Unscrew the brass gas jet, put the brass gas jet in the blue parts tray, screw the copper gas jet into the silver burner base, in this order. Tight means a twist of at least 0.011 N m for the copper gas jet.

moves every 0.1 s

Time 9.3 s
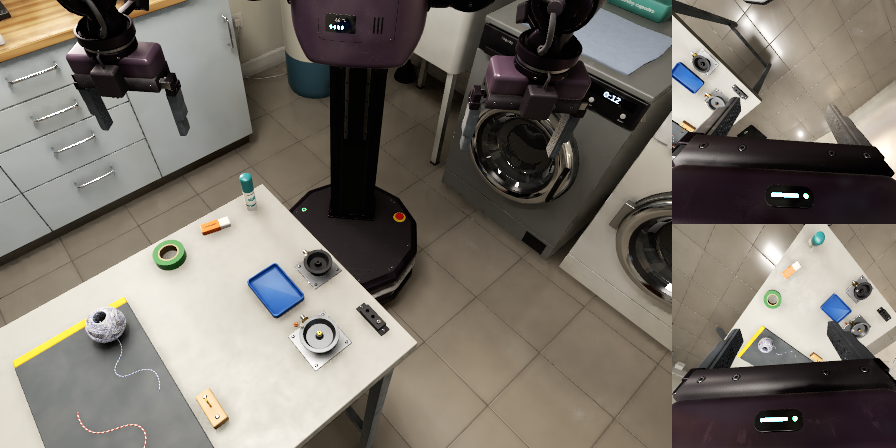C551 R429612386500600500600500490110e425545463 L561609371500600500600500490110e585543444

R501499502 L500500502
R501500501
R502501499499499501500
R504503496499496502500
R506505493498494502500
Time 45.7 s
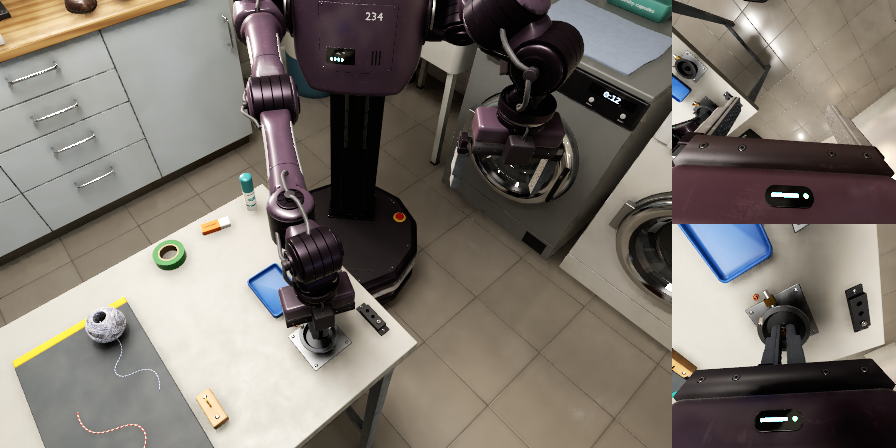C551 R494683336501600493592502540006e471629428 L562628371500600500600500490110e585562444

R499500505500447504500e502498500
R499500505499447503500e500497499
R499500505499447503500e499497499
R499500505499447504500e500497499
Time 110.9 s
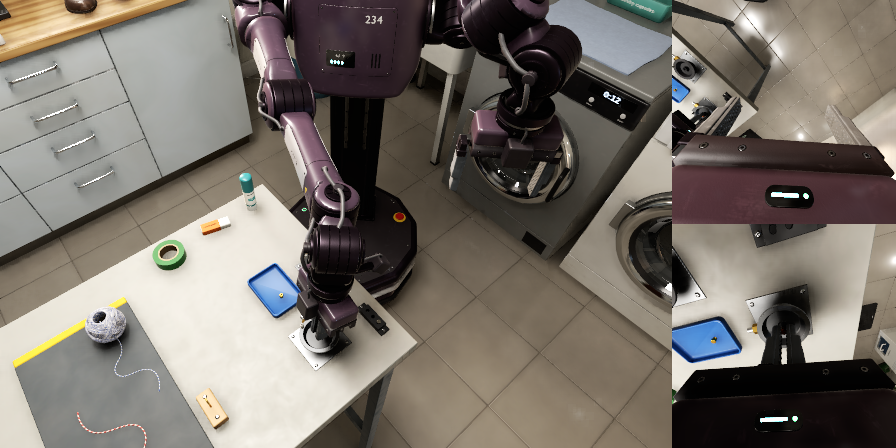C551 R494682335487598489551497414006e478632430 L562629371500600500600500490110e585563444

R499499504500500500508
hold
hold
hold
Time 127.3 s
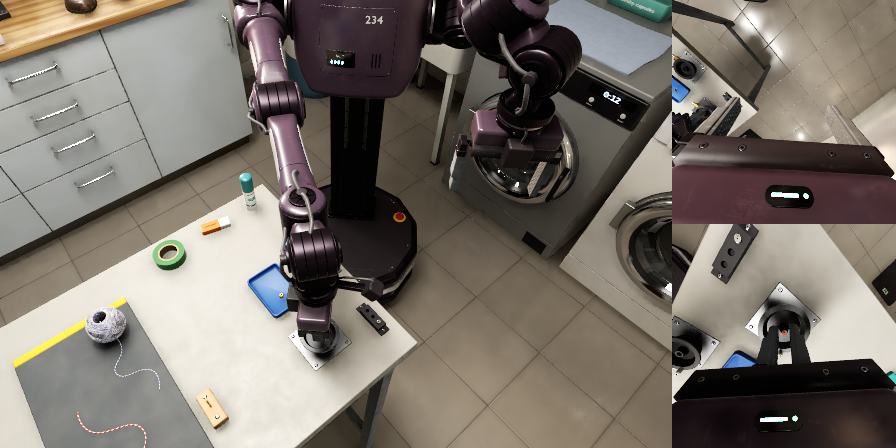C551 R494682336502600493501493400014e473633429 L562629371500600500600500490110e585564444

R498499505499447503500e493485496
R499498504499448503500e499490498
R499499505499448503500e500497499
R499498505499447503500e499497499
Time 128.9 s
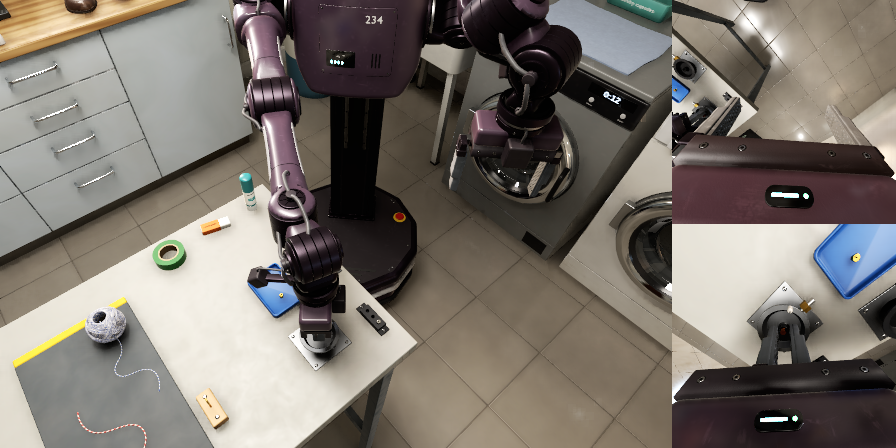C551 R494682336502600494491506599014e472630428 L562629371500600500600500490110e585564444

R498499504499447503500e500496500
R499499505499447504500e501498500
R499499505499447504500e499498501
R499499504499447503500e500497500
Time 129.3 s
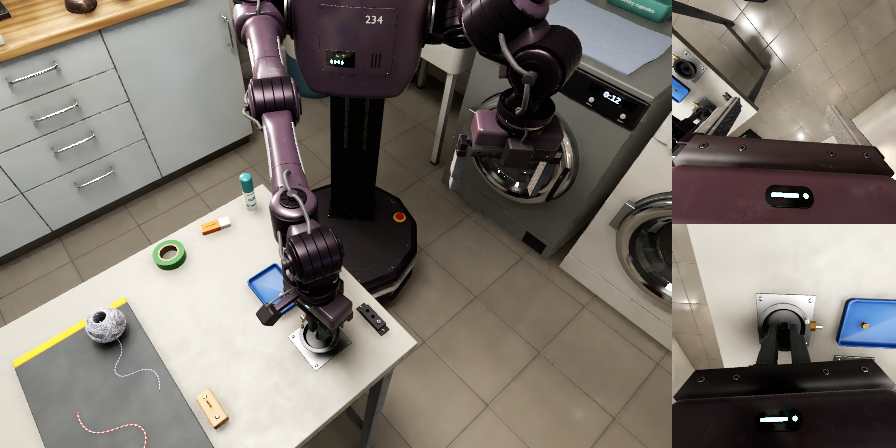C551 R494682336501600494422505562014e472630428 L562629371500600500600500490110e585564444

R498499504499447503500e497494500
R499499504499451503500e499493500
R498499504499470502500e500495499
R499499505499489500500
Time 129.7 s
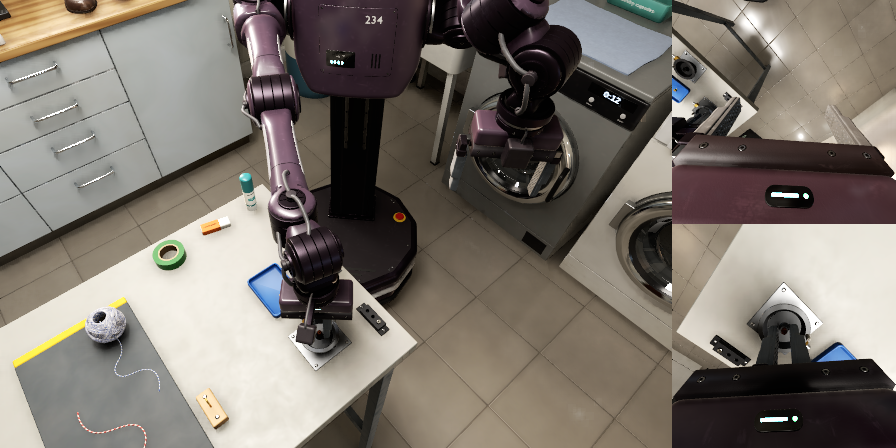C551 R494682336501600494400501501014e472629428 L562629371500600500600500490110e585564444

hold
hold
R499499504500501500494
hold
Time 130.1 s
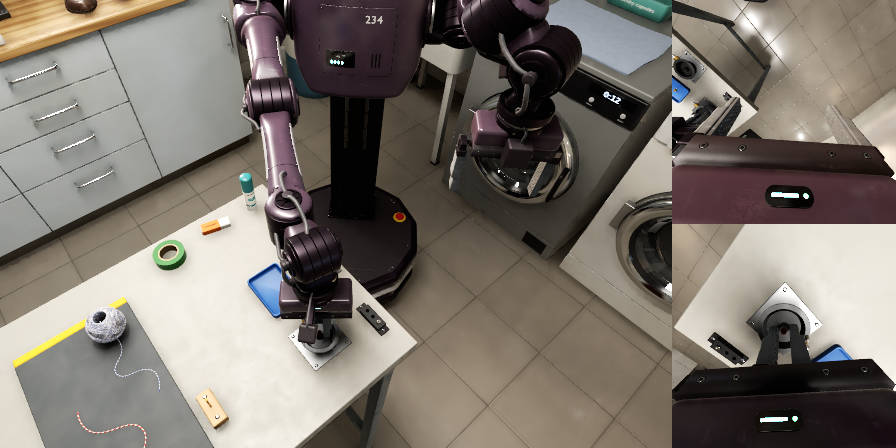C551 R494683336502600493400502499014e471630428 L562629371500600500600500490110e585564444

R499498504500500500500
R498499505500500500496
R499499505500500500497
hold
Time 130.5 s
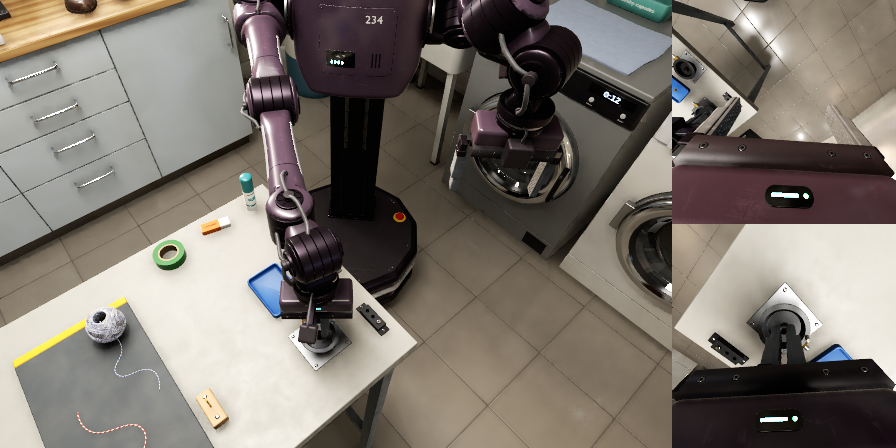C551 R494682336501600494400501499006e471629428 L562629371500600500600500490110e585564444

R499499505500504499500
R498499504500522498500e499493499
R499499504500542497500e500495499
R499499504501551497500e504508502
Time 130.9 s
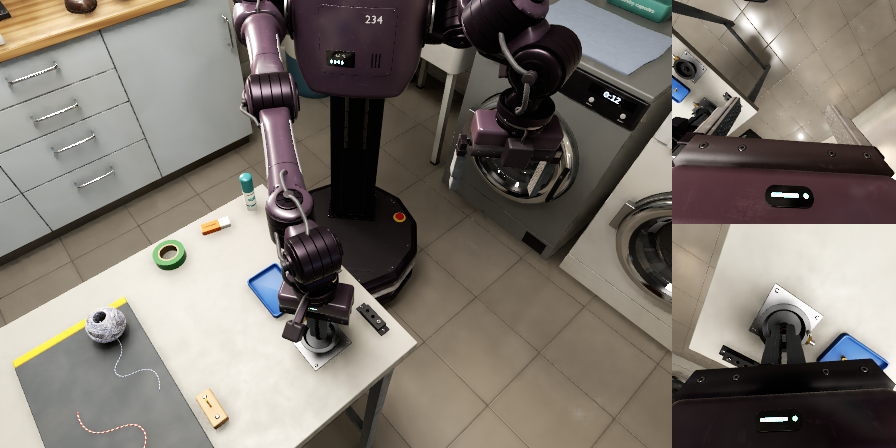C551 R494682336502600493405504532006e471628428 L562629371500600500600500490110e585564444

R499499505501553496500e505513502 Le495502497
R499499505500553496500
R498499505500552497500
R498499505501553497500
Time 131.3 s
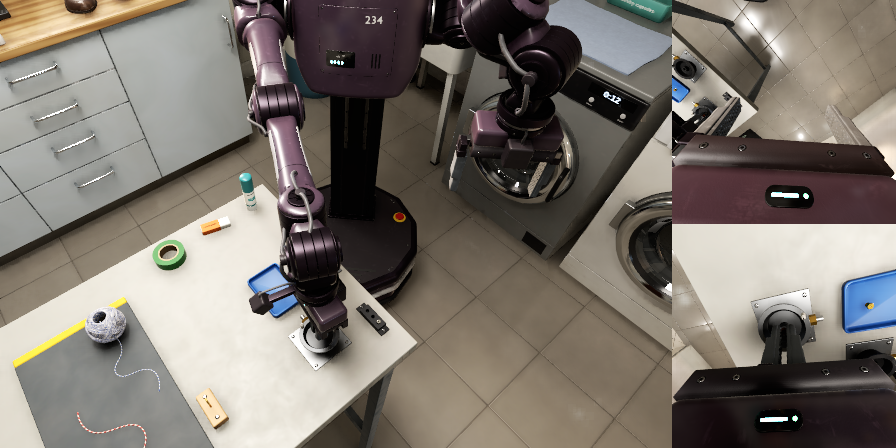C551 R494682336502600493457507590006e474634429 L562629371500600500600500490110e585563444

R498499505501553496500e505486498
R498499505501553496500e502490499
R498499505501552496500e500495499
R498499505501552496500e499497499
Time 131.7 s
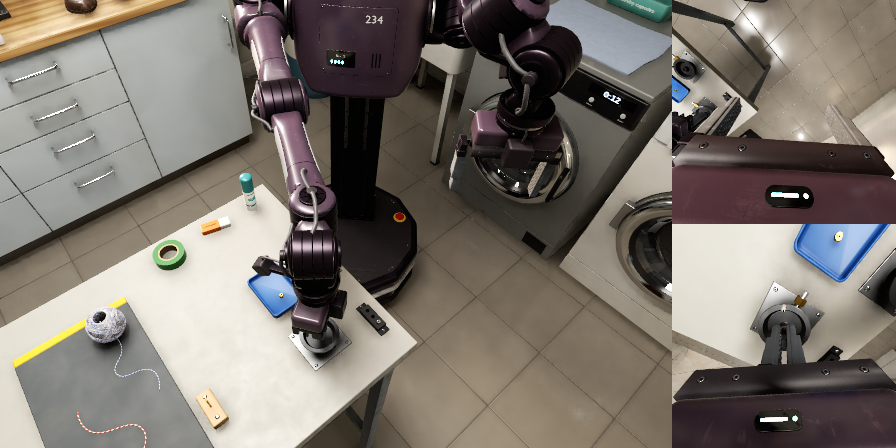C551 R494682336502600493536506593006e475632429 L562629371500600500600500490110e585563444

R498499505501553496500e499496499
R498499505501553497500e498495499
R498499505501553497500e498495499
R498499505501553496500e498496499
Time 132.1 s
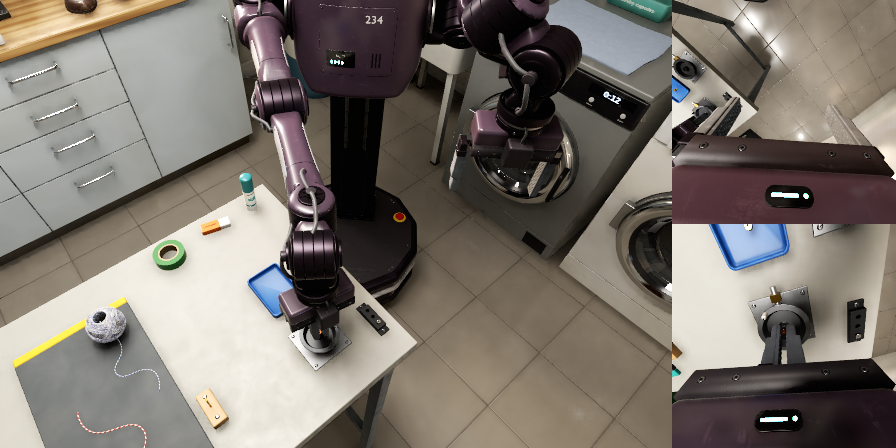C551 R494682335501600493592502539006e475632429 L562629371500600500600500490110e585563444

R498499506501553496500e499496498
R499499506501552496500e500496499
R499499506501553496500e500496499
R499499506501553496500e499495498
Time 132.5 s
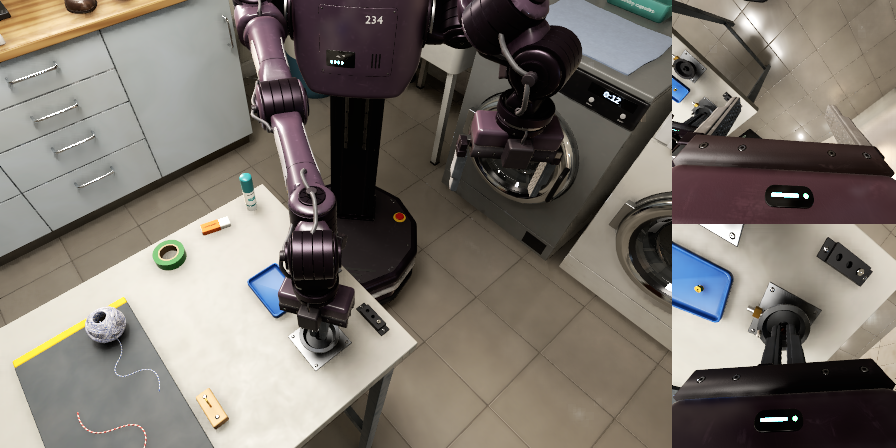C551 R494682335501600493592496460006e475632429 L562629371500600500600500490110e585563444

R499499506501552496500e500495499
R499499505501552496500e497496499
R499499505501553496500e498495499
R499499505501553496500e498497500
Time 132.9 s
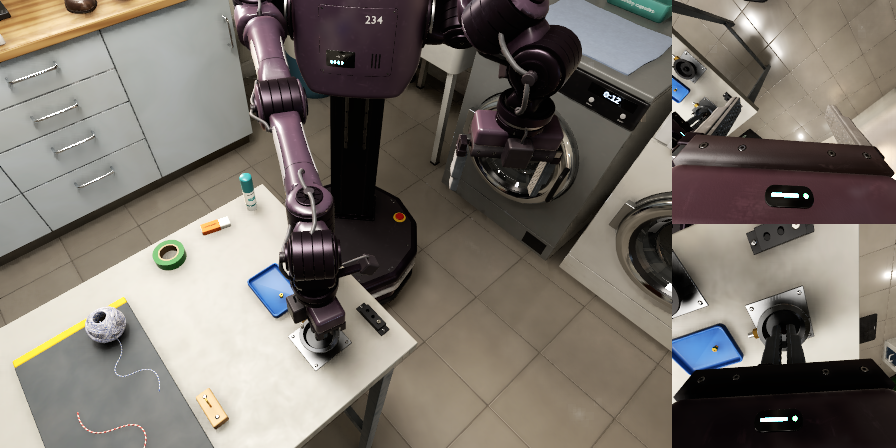C551 R494683336501600493535493407006e475631429 L562629371500600500600500490110e585563444

R499499505501553496500e499497500
R499499505501553496500e499497500
R499499505500549497500e500499499
R499498505500531498500e500498500
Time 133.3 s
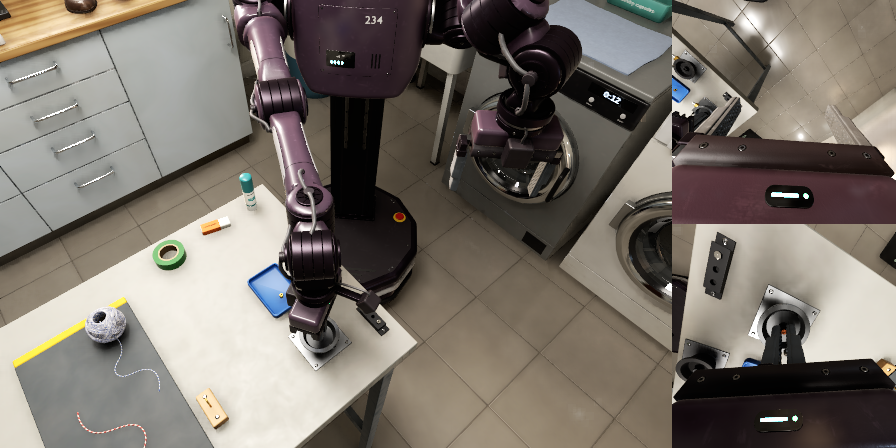C551 R494683336501600493459495409006e475632429 L562629371500600500600500490110e585563444

Re499496499
hold
hold
R499498505500500500508
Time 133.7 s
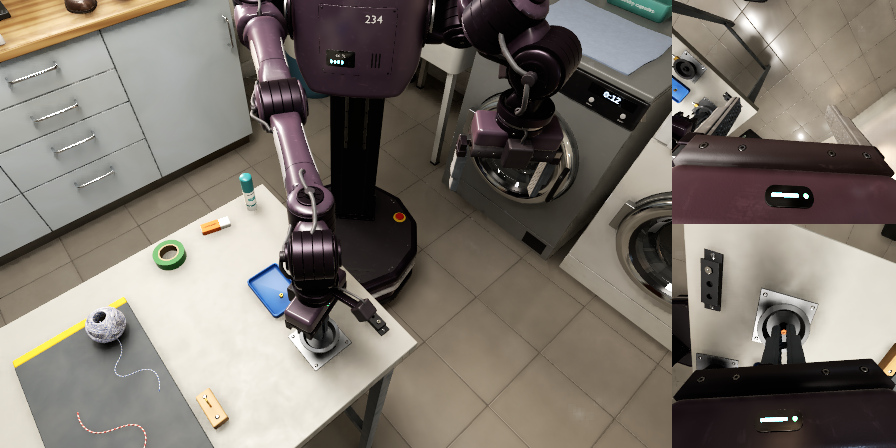C551 R494683336501600493450495413006e475632429 L562629371500600500600500490110e585563444

hold
hold
hold
hold
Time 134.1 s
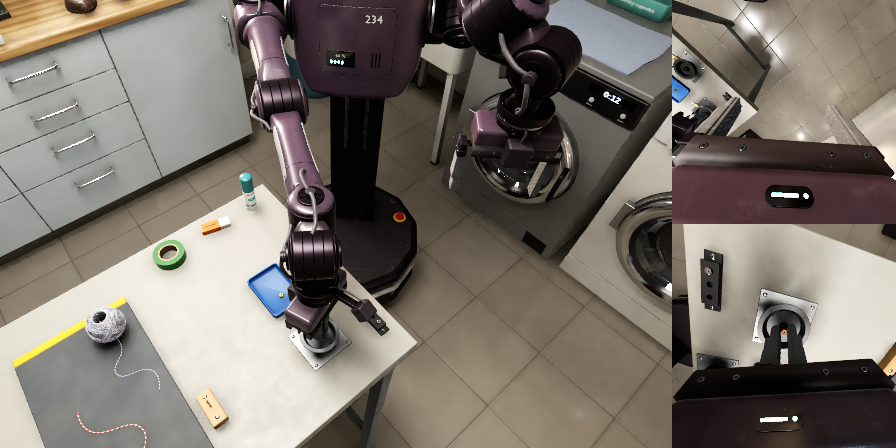C551 R494682336501600494450495414014e475631429 L562629371500600500600500490110e585563444

hold
R498500504500496500500
R498500504499477501500
R498499504499458502500
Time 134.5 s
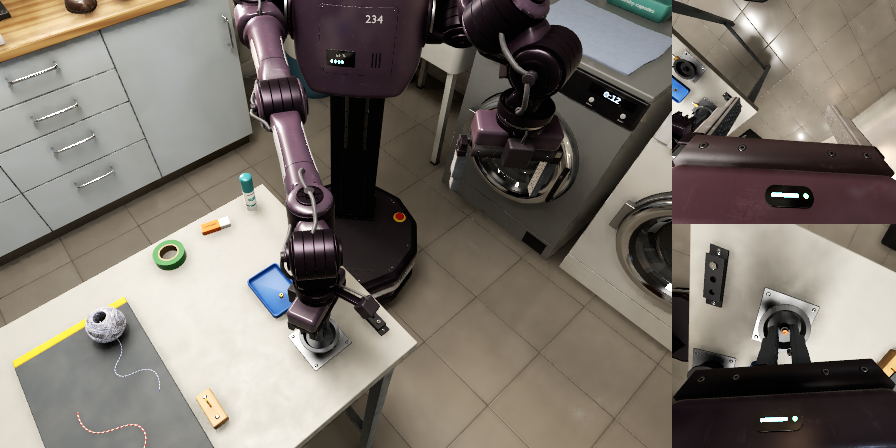C551 R494682336501600493463494407014e474633429 L562629371500600500600500490110e585563444

R498500504499449503500
R499499504499447503500
R498499505499447503500
R498498504499448503500e497488497
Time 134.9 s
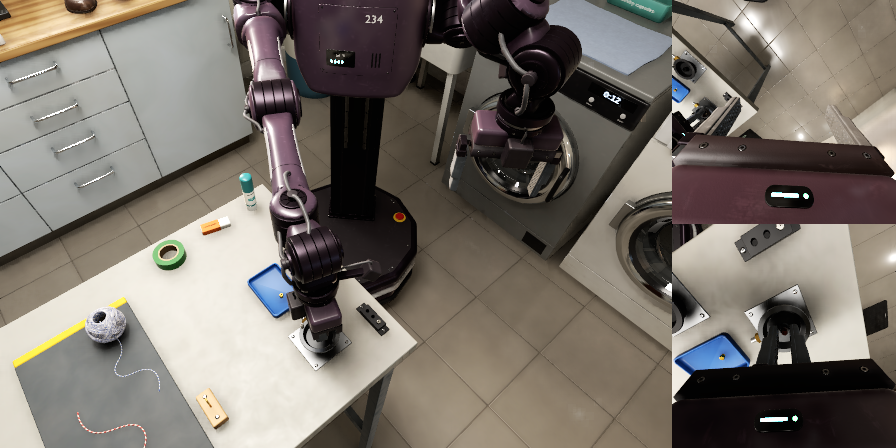C551 R494682336502600493541493409014e472631428 L562629371500600500600500490110e585563444

R499499504499448503500e500492498
R500499505499447504500e501496499
R499499505499447504500e501496499
R498499505499448503500e500497499
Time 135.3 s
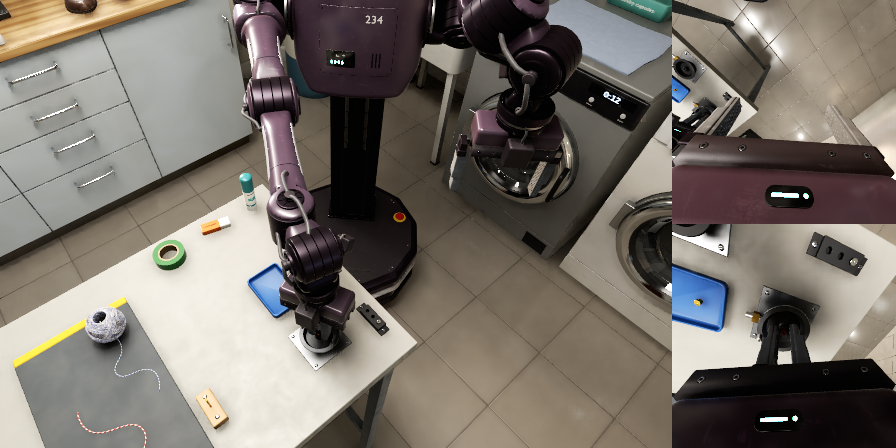C551 R494683336501600493594496466014e472630428 L562629371500600500600500490110e585563444

R498499504499448503500e499497500
R498500504499447504500e501499500
R499499504499447504500e501497500
R499498505499447503500e500496499
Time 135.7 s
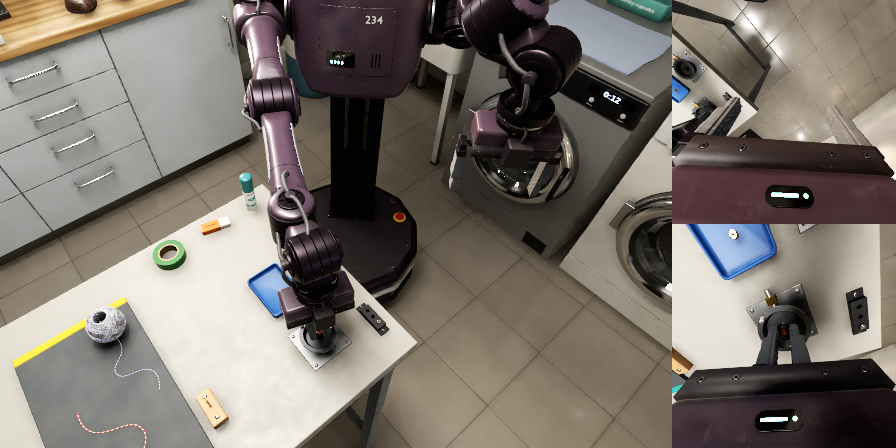C551 R494683336502600493590502544014e472630428 L562629371500600500600500490110e585564444

R499498505499447503500e500497499
R499500505499447504500e500497500
R499500504499447504500e502496500
R498499504499447503500e501496499
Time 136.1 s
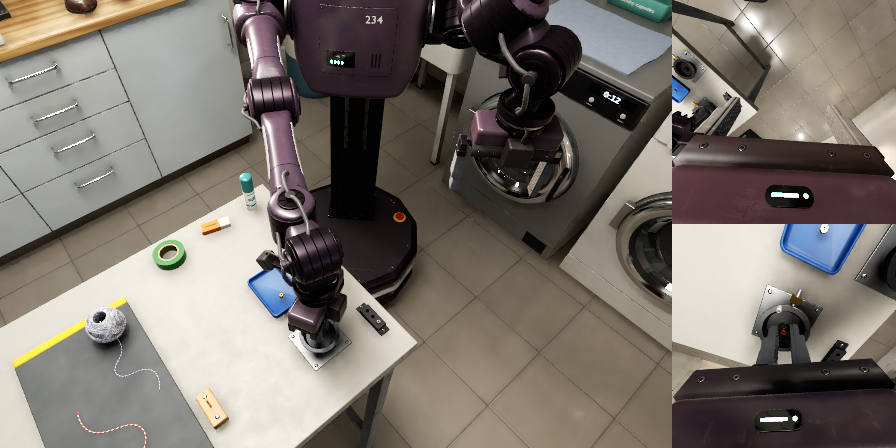C551 R494683336502600494531506595014e472630428 L562629371500600500600500490110e585563444

R499499505499447503500e499498500
R498499505499447504500e500498500
R498499504499447504500e501497501
R499499504499447503500e500498501
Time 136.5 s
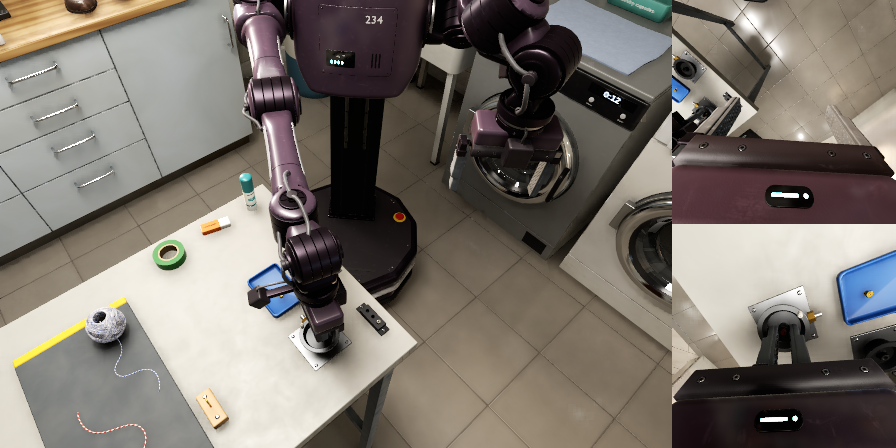C551 R494683336501600494452506588014e472630428 L562629371500600500600500490110e585563444

R499499504499447503500e500497500
R498499505499447503500e498497500
R499499505499447503500e499496500
R498499504499451503500e499493500
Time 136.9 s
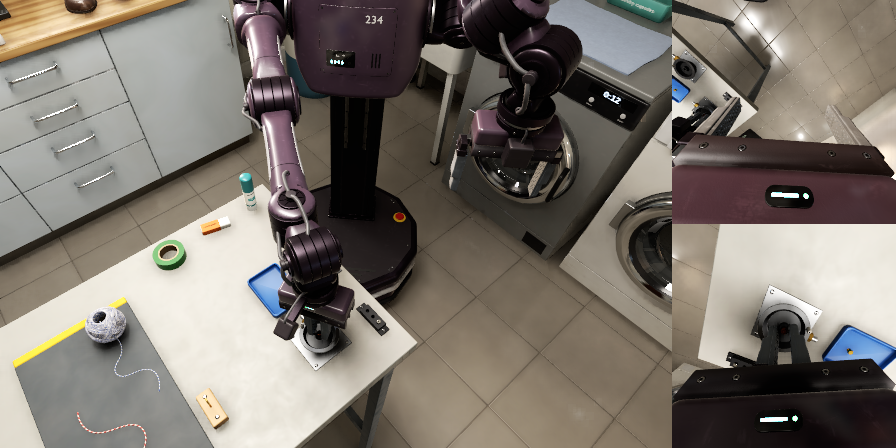C551 R494683336502600494404503526014e472630428 L562629371500600500600500490110e585563444

R499500504499470502500e498493500
R499498504499490501500
hold
hold
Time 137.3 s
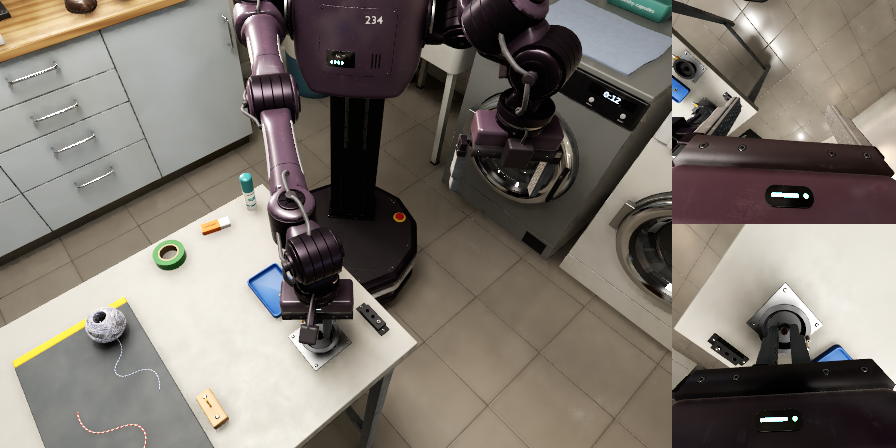C551 R494683336501600494400501500014e472628428 L562629371500600500600500490110e585564444

R498499505500500499500
hold
R498500505500500500494
R499499505
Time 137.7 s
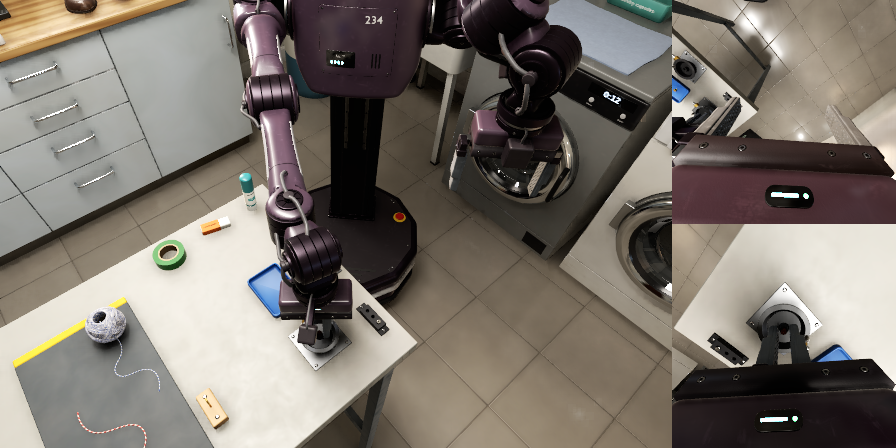C551 R494683336502600494400502500014e471628428 L562629371500600500600500490110e585564444

hold
R499499504499500500497
hold
hold
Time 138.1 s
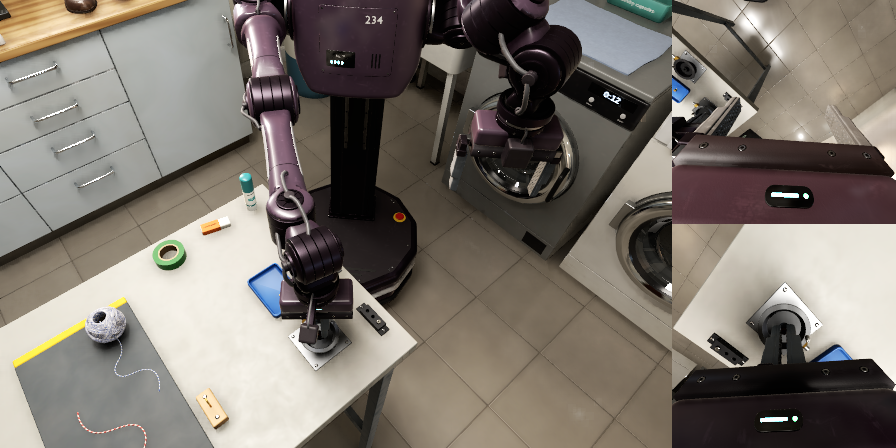C551 R494683336501600493400501499006e471629428 L562629371500600500600500490110e585564444

R499499504500512499500
R499499504501533497500
R499499504501548496500
R499499504500553497500
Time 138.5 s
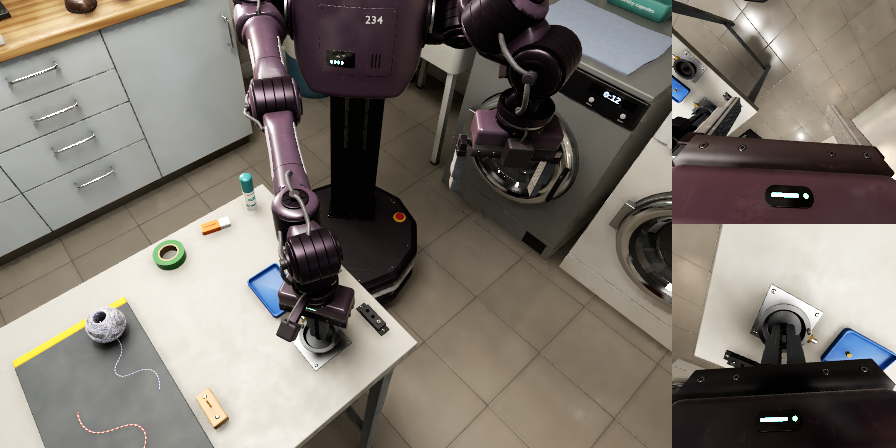C551 R494683336502600494409504541006e473631428 L562629371500600500600500490110e585564444

R498499504500553497500
R498499504500553496500
R498499504501553496500e501491500
R498499505501553497500e500492498
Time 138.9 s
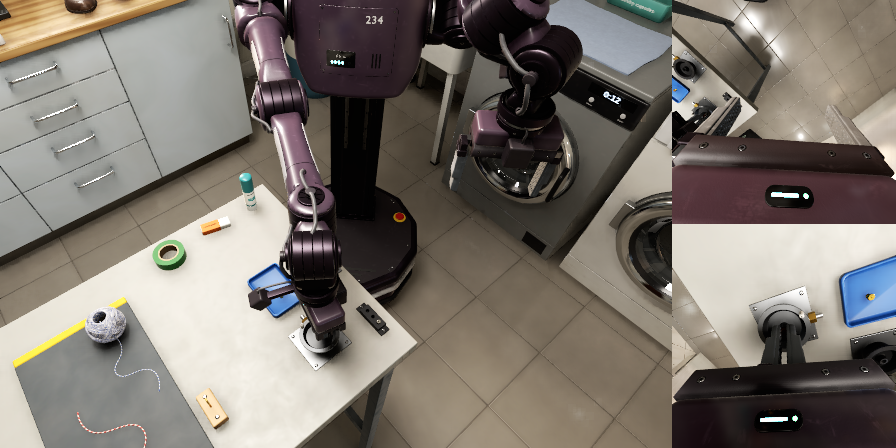C551 R494683336502600493467507594006e475632429 L562629371500600500600500490110e585563444

R498499505501553497500e499495499
R498499505501552496500e499496499
R498499505501552496500e498497500
R498499505501553497500e499497501
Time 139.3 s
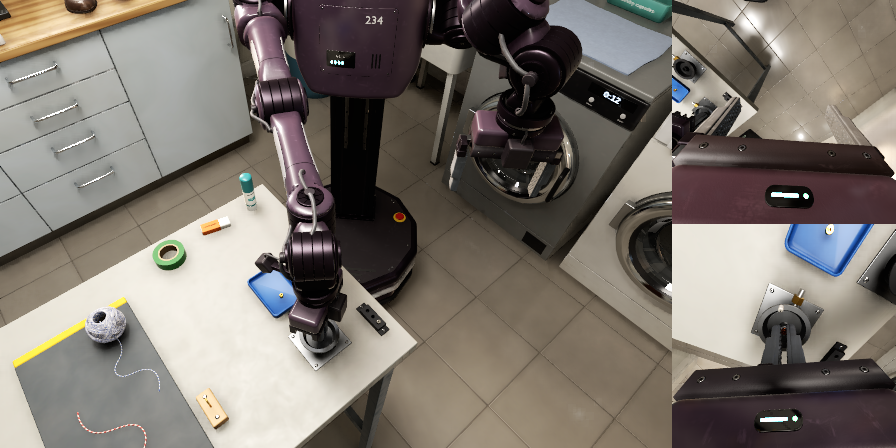C551 R494683336502600494545505589006e475631429 L562629371500600500600500490110e585564444

R498499505501553497500e499497501
R498499505501553496500e499496501
R498499505501553496500e499496501
R498499506501553497500e500496500
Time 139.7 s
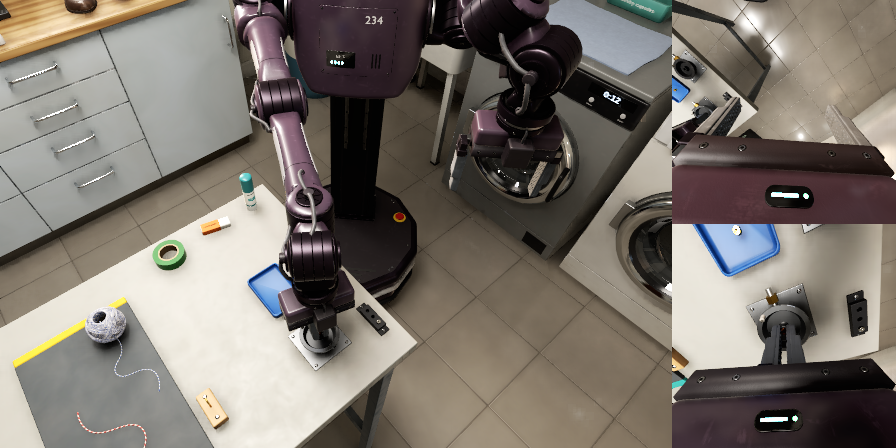C551 R494683335502600493596500529006e475631429 L562629371500600500600500490110e585564444

R499499506501552497500e500496500
R499498506501553496500e499498500
R499498506501553496500e499497500
R499498506501553496500e499496499
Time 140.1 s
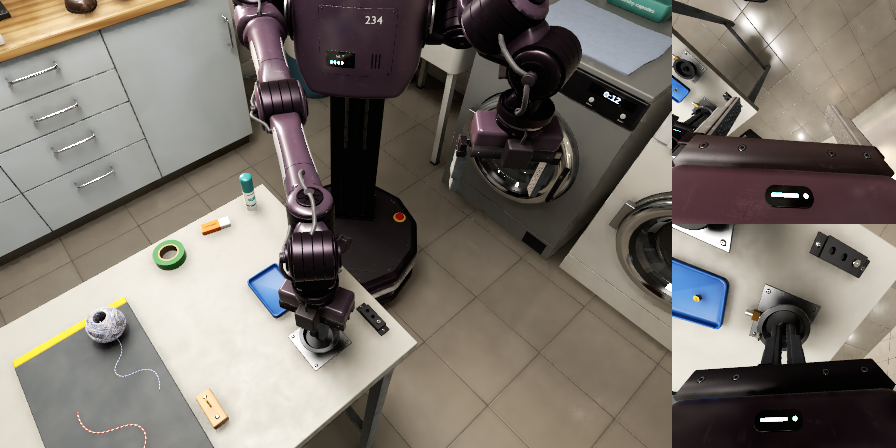C551 R494683335501600493587496452006e475632429 L562629371500600500600500490110e585564444

R499498506501553496500e500495500
R499498505501553496500e499496500 L499499502
R499498505501552496500e499496499 Le495502496
R499498505501552496500e499496501
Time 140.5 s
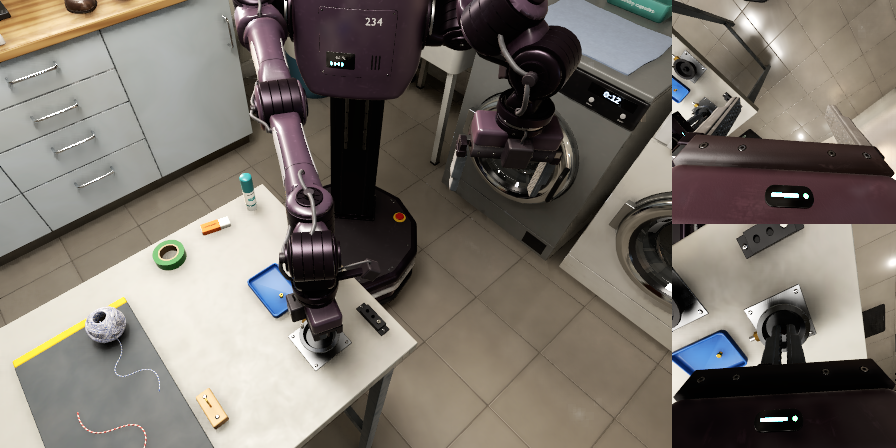C551 R494683336502600494526493404006e475632429 L562629371500600500600500490110e585564444

R499498505501553496500e499494500
R499498505500553497500e500497499
R499498505500541497500e501497499
R499498505500520498500e499497499
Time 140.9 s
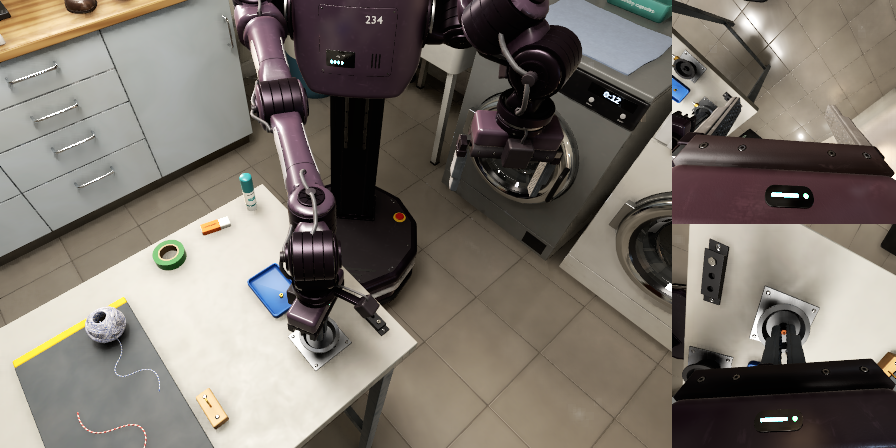C551 R494683336501600493454495411006e475631429 L562629371500600500600500490110e585563444

hold
hold
hold
R499498505500500500508
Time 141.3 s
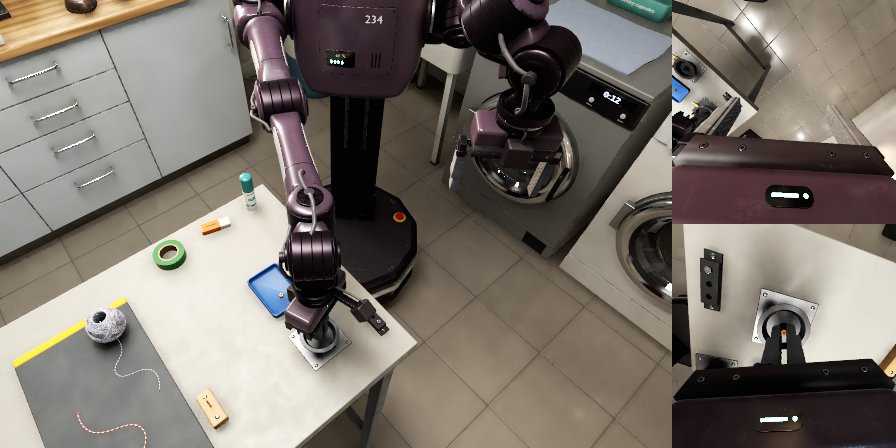C551 R494683336502600494450495413006e475632429 L562629371500600500600500490110e585563444

hold
hold
hold
hold
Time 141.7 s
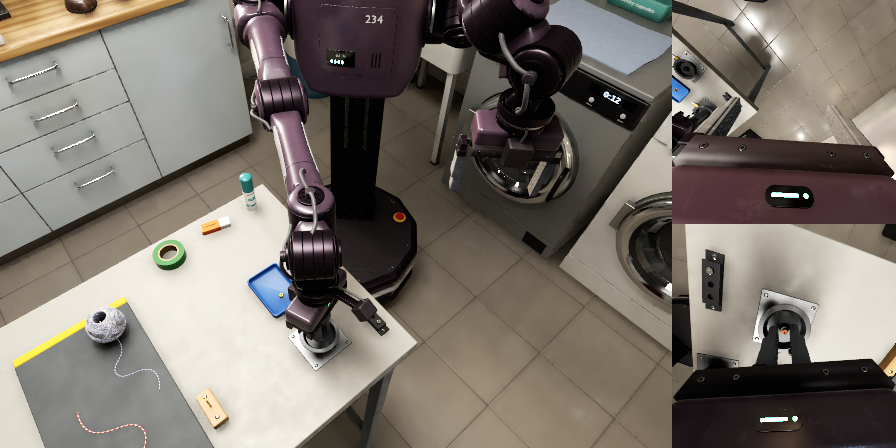C551 R494682336501600494450495413014e475631429 L562629371500600500600500490110e585563444

R498500504
R498500504499488501500
R498499504499466502500
R498500504499452503500
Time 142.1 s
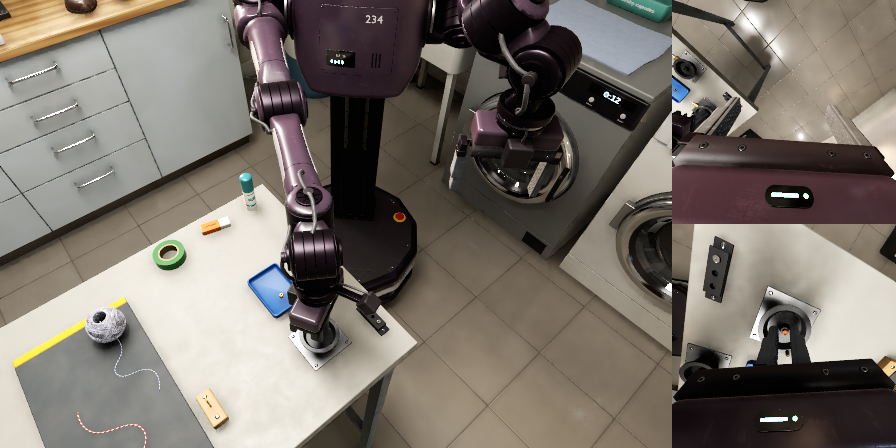C551 R494683336501600493472494404014e474633429 L562629371500600500600500490110e585563444

R498498504499448503500
R499499505500447503500
R499498504499448503500e495486497
R499498505499448503500e498496499
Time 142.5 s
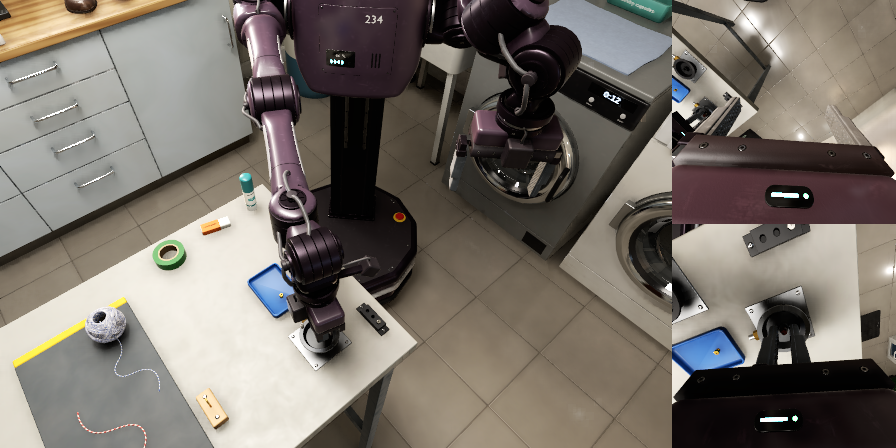C551 R494682336501600493550493413014e472630428 L562629371500600500600500490110e585563444

R498500505499448503500e500500499
R499499505499447503500e500497499
R499499505499447504500e501497499
R499499504499447504500e501496500
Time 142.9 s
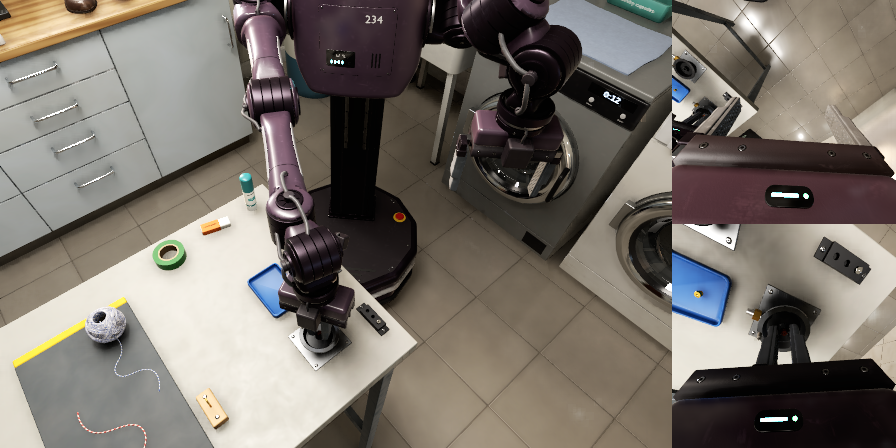C551 R494683336502600493597497476014e471630428 L562629371500600500600500490110e585563444

R499499504499447503500e501496499
R498499505499448503500e499497499
R498499505499448504500e500498500
R498499505499447504500e501497499
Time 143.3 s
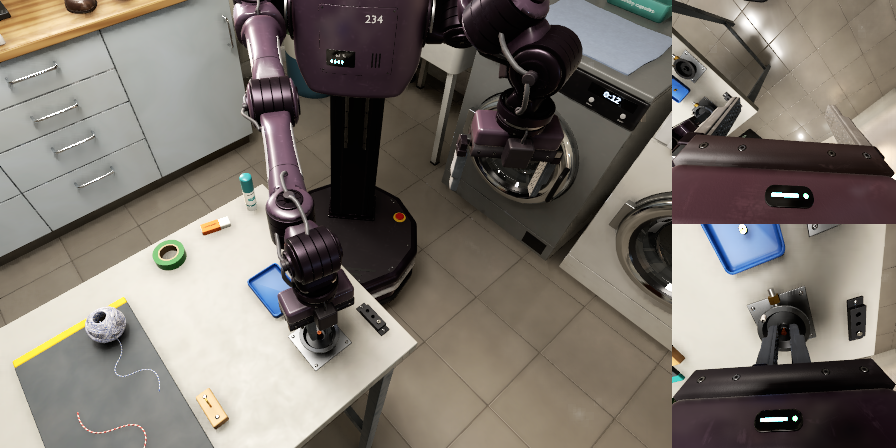C551 R494683336502600493585502552014e471630428 L562629371500600500600500490110e585563444

R499499504499447503500e501496499
R499499504499447503500e500497500
R499499505499447504500e501498500
R499499505499447504500e501497500
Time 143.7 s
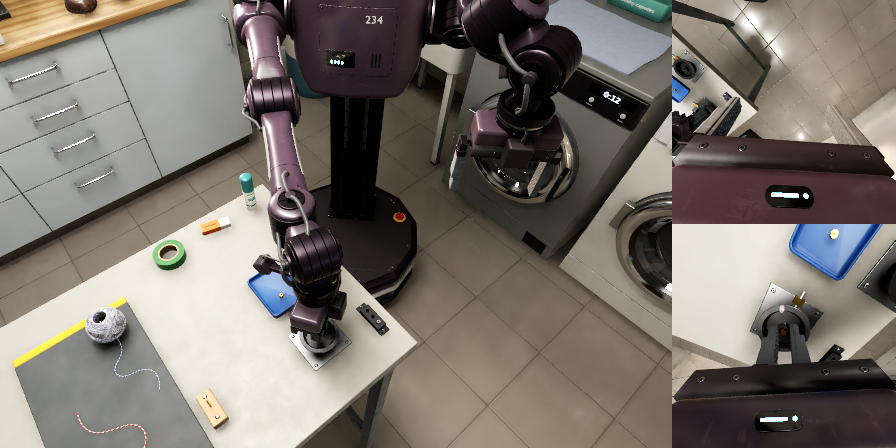C551 R494683336502600494521506598014e472630428 L562629371500600500600500490110e585563444

R499499504499447503500e500497501
R498499504499447503500e499497500
R498499504499447503500e499495500
R498499504499447503500e499497501
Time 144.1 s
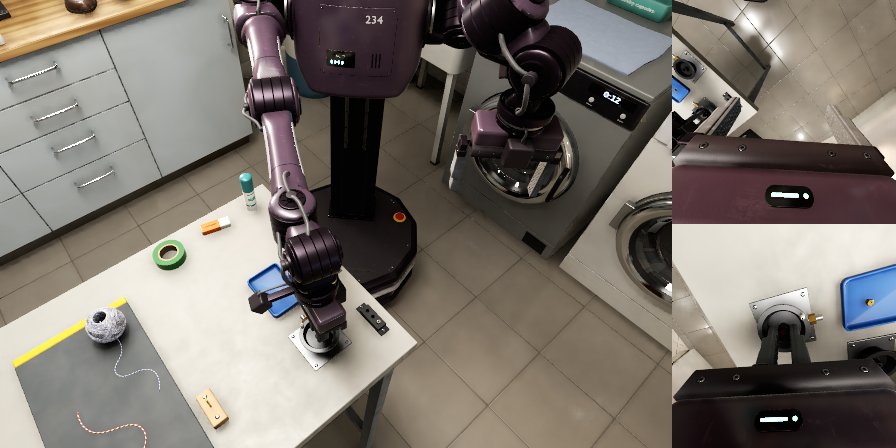C551 R494683336502600494444506582014e472630428 L562629371500600500600500490110e585564444

R499499505498447504500e499498499
R499499505498447504500e499497498
R498499504499447503500e501495498
R499499504500459502500e502495500
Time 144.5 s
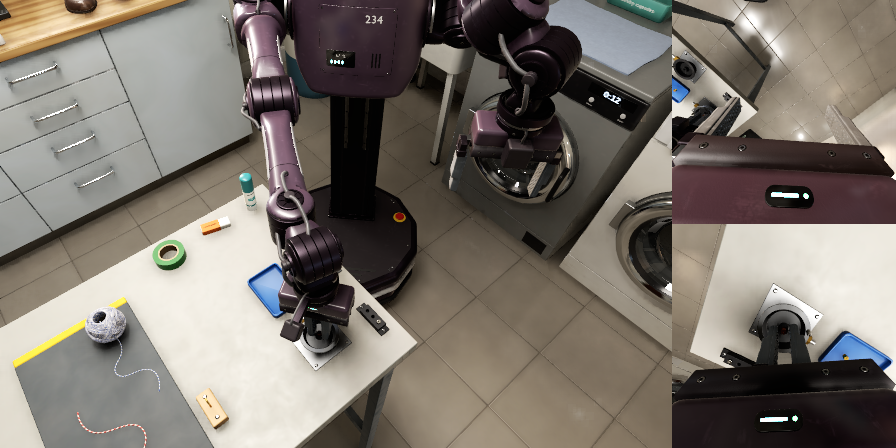C551 R494683336502600494401503516014e472630428 L562629371500600500600500490110e585564444

R499498504499481501500e500497499
Re499500499
R498499505500500500500
hold
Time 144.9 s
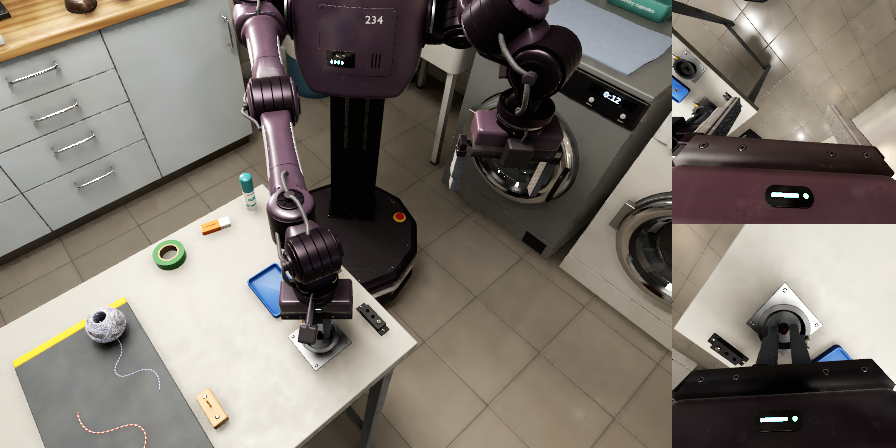C551 R494683336502600494400501499014e472629428 L562629371500600500600500490110e585564444

hold
R499499504500500500494
hold
hold
